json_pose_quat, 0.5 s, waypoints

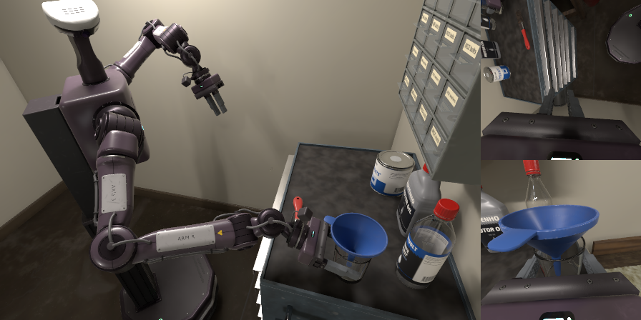R 475 -707 78, 64 -73 -24, -75 -66 0, 76. L 415 -97 245, 25 -37 -90, -50 74 -45, 24. Camera 117 -932 636, 32 75 -57, 89 -45 -9
{"right": {"position": [0.475, -0.707, 0.078], "rotation": [0.255, 0.718, -0.321, 0.562], "gripper": 0.076}, "left": {"position": [0.415, -0.097, 0.245], "rotation": [0.068, -0.286, 0.930, -0.219], "gripper": 0.024}}

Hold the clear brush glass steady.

{"right": {"position": [0.493, -0.747, 0.058], "rotation": [0.270, 0.709, -0.337, 0.557], "gripper": 0.066}, "left": {"position": [0.415, -0.096, 0.245]}}
